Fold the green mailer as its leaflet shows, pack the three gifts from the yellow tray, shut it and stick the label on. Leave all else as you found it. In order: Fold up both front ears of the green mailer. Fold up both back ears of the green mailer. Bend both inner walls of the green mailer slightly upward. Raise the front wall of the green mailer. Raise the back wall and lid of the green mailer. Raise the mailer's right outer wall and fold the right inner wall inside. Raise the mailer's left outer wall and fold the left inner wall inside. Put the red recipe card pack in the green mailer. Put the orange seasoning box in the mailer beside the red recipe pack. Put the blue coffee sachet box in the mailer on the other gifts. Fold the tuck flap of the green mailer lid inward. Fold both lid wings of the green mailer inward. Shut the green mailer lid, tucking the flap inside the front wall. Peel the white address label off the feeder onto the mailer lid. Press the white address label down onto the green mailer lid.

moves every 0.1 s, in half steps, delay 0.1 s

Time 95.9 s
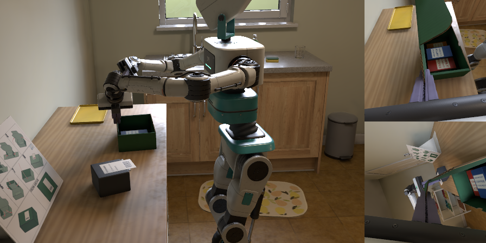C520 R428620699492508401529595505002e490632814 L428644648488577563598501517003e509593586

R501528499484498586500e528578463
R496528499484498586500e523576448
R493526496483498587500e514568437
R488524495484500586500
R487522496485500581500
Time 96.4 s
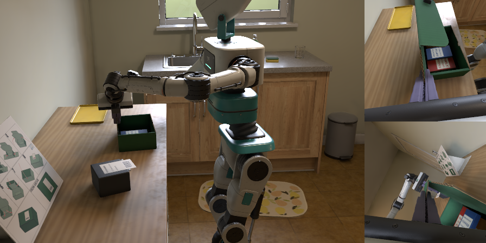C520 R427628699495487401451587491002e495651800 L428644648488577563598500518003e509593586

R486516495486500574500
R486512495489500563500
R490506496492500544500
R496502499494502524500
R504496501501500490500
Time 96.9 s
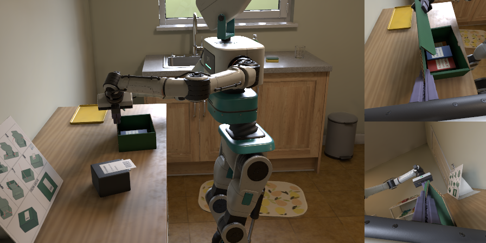C520 R424631698505477403413547484002e491654787 L428644648488577563598500518003e509593586

R511490502507500457540e517494540
R517484502513500433540
R519480506515498419540
R516478512515498416540
R512476522515498419540e500442576
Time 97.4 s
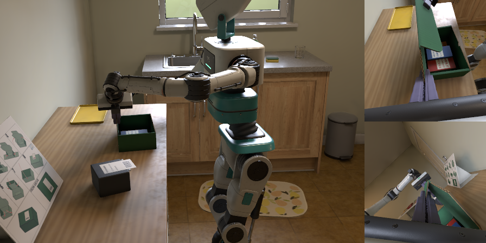C520 R427628699495487401449586491013e496649803 L428644648488577563598500518003e509593586

R510480542513500430522e503436576
R510482563510500442500
R508480575509498446500
R503476573511496456500
R494478548517482499500
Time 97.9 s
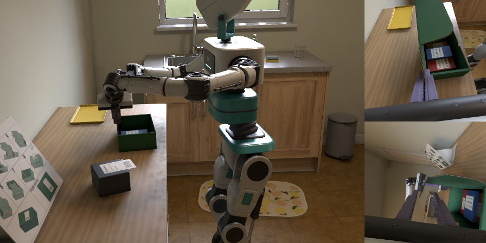C520 R430622714491502400508600502045e499632821 L428644648489577563598500518003e509593587

R485482522522466547500
R482488508523458570500
R479490508523456573500
R479494508523456573500e424450438
R479500505524456574500e435442443
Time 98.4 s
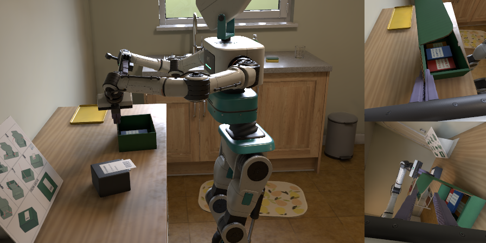C520 R425618720517525405458589516045e479623807 L428644648489577563598500518003e509593587

R480506501524458574500e447444449
R480512498523458573500
R479518497523458573500
R477520495523458573500
R476520494523458573500
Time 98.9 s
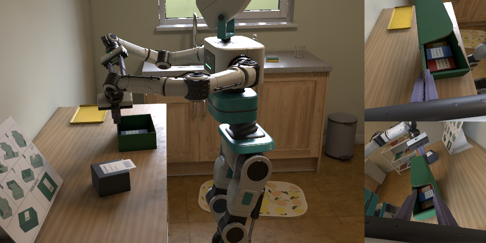C520 R420621720523561424407537502045e468610795 L428644648489577563598500518003e509593587

R476518494521462568500
R484510494513476542500
hold
R499500501500500503500
hold
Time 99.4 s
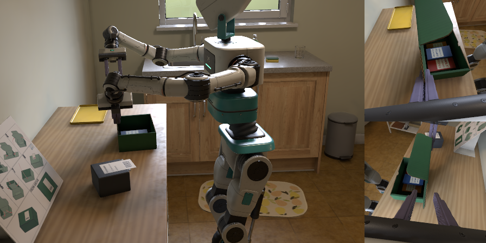C520 R416624719512577437402500482045e466607793 L428644648489577563598500518003e509593587

hold
hold
hold
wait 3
R501540490
R503582481e510538509
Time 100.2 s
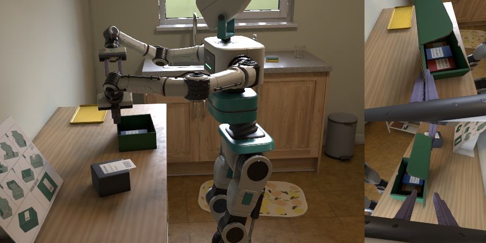C520 R416627718511577437402500483045e467609793 L428644648489577563598500518003e509593587

R505598477
R505586480500500500460
R504552487500500500460
R501518496500500500460
hold
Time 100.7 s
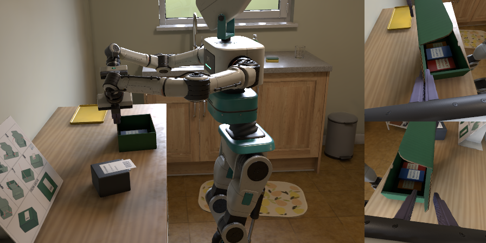C520 R417645714511577437402500483045e469618794 L428644648489577563598500518003e509593587

hold
hold
hold
hold
R500500500500500500476
hold
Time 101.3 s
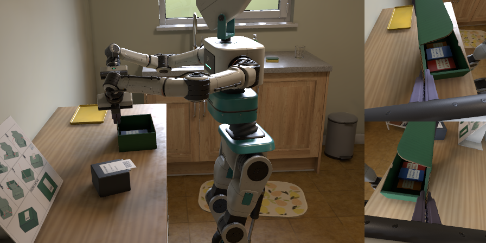C520 R417644714511577437402500483003e469618794 L428644648489577563598500518003e509593587

hold
hold
R500500500500502500500 L500500500500498500500
R500500500500514500500 L500500500500486500500
R499500499499528501500 L500500500499472501500
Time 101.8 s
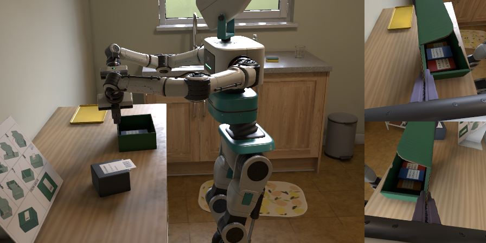C520 R416644714508577436401500487002e470618795 L428644648486577563598500522003e510593585

R497500497499546501500 L499500501499454501500
R496500496499560501500 L496500502499438501500e552476467
R493500493499564501500 L492500503500434500500e540454480
R491500492499562499500 L490502505500438500500e521448495
R490500491499560499500 L487502505500440497500
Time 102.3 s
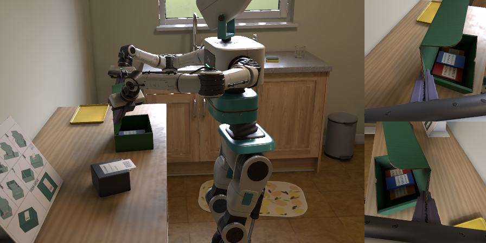C520 R415644713474576441408499538002e477621806 L427644648455576547573501569003e521585578

R488500489499560499500 L483502506500442497500
R484502488499558499500 L483502506500442497500e474470522
R481500485500558500500 L479502508500440497500e460498526
R477500484500566500500 L473502508500434497500e439520537
R474500481500568500500 L468502508500430500500
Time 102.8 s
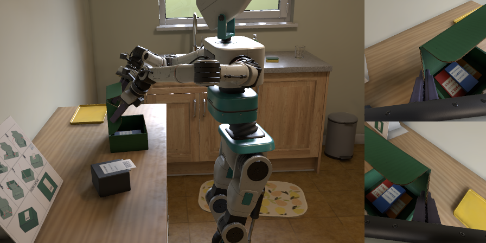C520 R411644710446576465445500583002e473622798 L422644650437576515523500597003e514581584

R471502481499564501500 L465502509500434500500
R472502483497556503500 L466502507500444503500
R475502486496544507500 L473504505499456507500
R483504489494530516500 L480506504499468516500
R491508495493516526500 L490510502497482524500e481514521
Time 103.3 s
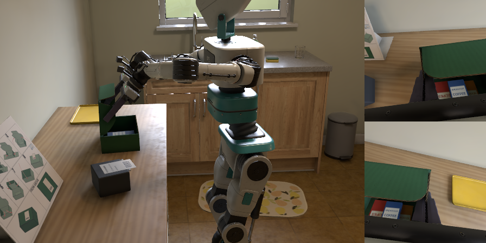C520 R405645706430571492490501599002e467624779 L414645652432571483475499597003e498581600

R499512499492504536500 L501514501493494534500e490522507
R509518502492498544500 L510518501489500542500e492534503
R516520504492496547500 L514522502489502544500
R519524503491496549500e539542541 L517524502488502546500
R519524503492496547500e538538532 L519524503488502546500
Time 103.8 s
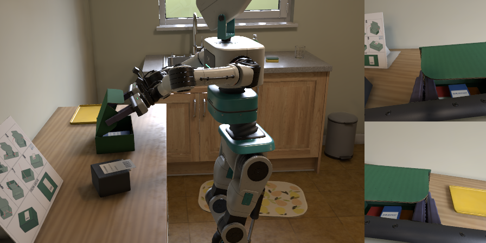C520 R407649707408537488489504599002e475635789 L417649652409536478475496597003e495592601

R517524505493496543500e536538525 L516524504489502542500
R514520502496496534533e528530514 L511520502490502532500e494562516
R507512501498498517500 L504512501495502514500
L500502500
L499500501500500497500
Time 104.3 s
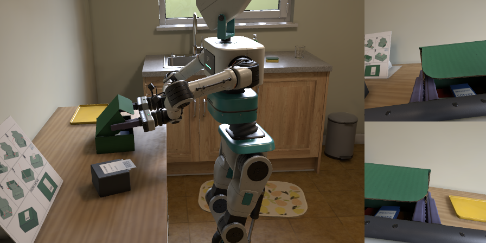C520 R410653707402512485486503599004e481642792 L420653653403511479478496598003e494604605

hold
hold
R511496502
R546492509
R575490522
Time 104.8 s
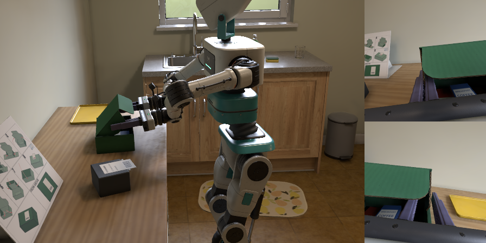C520 R415652708402512485485504599035e482643793 L420653653403512479478496598003e494604605

R579488548504498498500e525494550
R555486570508494497500e525468580
R511480586511490494500e530434606
R479476579519482488500e532404613
R471470544530468482500e525384597
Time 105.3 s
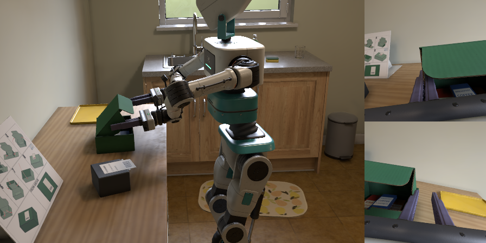C520 R425648725405520478476495597035e490630815 L420653653403512479478496598003e494604604

R478468512539458478500
R480462498540460477500
R481460494543466477500
R480458492543470477500
R483460492544468475500
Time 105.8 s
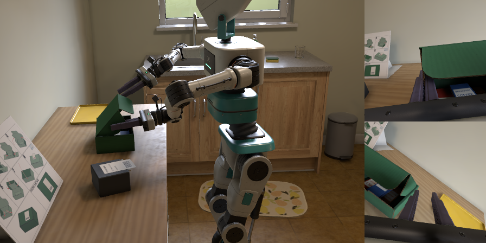C520 R418637726423551461442471576035e490605825 L420653653403512479478496598003e494604605

R483460492544464475500
R485460486546460474540
R489462476550456470540
R499474453551452468540
R514496420550454470540
